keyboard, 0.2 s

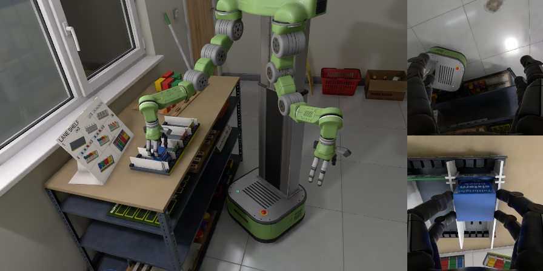R -307 856 1165, 0 100 1, -33 0 -95, 60, tips 18 -38 147, 18 38 146, -18 38 146, -18 -38 146. L 405 869 946, 0 100 0, -63 0 -77, 126, tips 18 74 147, 18 -74 147, -18 -74 147, -18 74 147. Base. Camera 957, -6 56 83, 99 10 0

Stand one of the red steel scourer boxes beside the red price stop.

R> r15 w3 z2 thumb 0 -1 0 index 0 2 0 middle 0 1 0 ring 0 -2 0
